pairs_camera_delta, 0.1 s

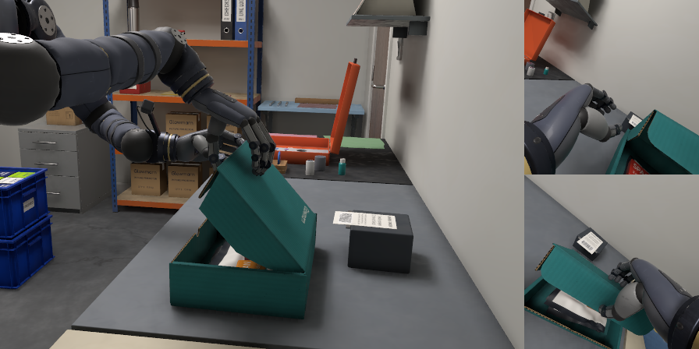R -38 -14 858, 5 97 24, 99 -2 -12, 56, tips 15 11 125, 21 79 125, 4 84 125, -13 79 121, -27 80 109. L -52 -40 1059, 76 43 -49, -65 47 -60, 30, tips 15 -24 125, 21 -69 126, 4 -69 126, -12 -70 121, -27 -71 110. Base. Camera 386, 3 -97 -24

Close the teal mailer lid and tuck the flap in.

R: position x=-2 y=+7 z=+1 rotation rx=-0.5 ry=+1.1 rz=-2.3 grip=-4 thumb thumb_x=+1 thumb_y=+3 thumb_z=+0 index index_x=+0 index_y=+0 index_z=+0 middle middle_x=+0 middle_y=+0 middle_z=-1 ring ring_x=+0 ring_y=+0 ring_z=+0 little little_x=+0 little_y=+0 little_z=+0 | L: position x=+5 y=-13 z=+19 rotation rx=+10.9 ry=+8.5 rz=+2.2 thumb thumb_x=+0 thumb_y=+0 thumb_z=+0 index index_x=+0 index_y=+0 index_z=+0 middle middle_x=+0 middle_y=+0 middle_z=+0 ring ring_x=+0 ring_y=+0 ring_z=+0 little little_x=+0 little_y=+0 little_z=+0 | base forward=+0 left=+0 turn_left=+0.0
